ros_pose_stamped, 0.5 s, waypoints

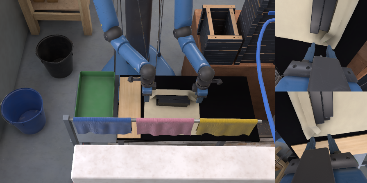R 454 45 45, 0 0 -100, 100 0 0, 44. L 463 326 46, 0 0 -100, -100 0 0, 40. Base. Camera 1361 -18 1542, -53 1 -85, 0 100 1
right_pose: {position: {x: 0.4539, y: 0.0450, z: 0.0450}, orientation: {x: 0.708, y: 0.706, z: -0.001, w: 0.000}}
right_gripper: {position: 0.0437}
left_pose: {position: {x: 0.4632, y: 0.3264, z: 0.0457}, orientation: {x: -0.706, y: 0.708, z: 0.000, w: 0.000}}
left_gripper: {position: 0.0404}
base: {forward: 0.0000, left: 0.0000, turn_left: 0.000}

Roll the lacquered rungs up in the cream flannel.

right_pose: {position: {x: 0.4520, y: 0.0539, z: 0.0160}, orientation: {x: 0.708, y: 0.706, z: 0.000, w: 0.001}}
left_pose: {position: {x: 0.4637, y: 0.3188, z: 0.0190}, orientation: {x: -0.706, y: 0.708, z: 0.000, w: 0.000}}
base: {forward: 0.0002, left: 0.0000, turn_left: 0.000}
